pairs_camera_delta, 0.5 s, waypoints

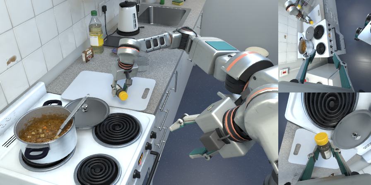R -91 -6 1232, -20 62 76, -90 20 -39, 41. L 115 114 648, -36 30 88, 60 80 -3, 68. Camera 807, 0 -82 -57

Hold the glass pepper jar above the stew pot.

R: position x=+32 y=+83 z=-201 rotation rx=-32.8 ry=+0.5 rz=-0.2 grip=-10 | L: position x=-67 y=-5 z=+35 rotation rx=-20.3 ry=+5.9 rz=+18.6
